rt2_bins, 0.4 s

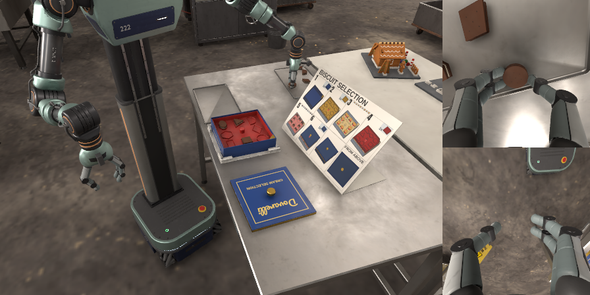R 402 -339 154, 0 0 -100, 0 100 0, 50, tips 0 -34 145, 12 33 146, -12 33 146. L 199 723 22, 0 0 -100, 67 -74 0, 36, tips 0 27 145, 12 -27 146, -12 -25 146. Base. Camera 1137 -426 822, -62 44 -65, 60 80 -4

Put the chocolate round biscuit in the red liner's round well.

0 128 128 128 128 128 128 155 128 128 128 128 128 128 128 128 128 149 115 157 129 127 126 212 128 128 128 128 128 128 128 128 128 128 128 128
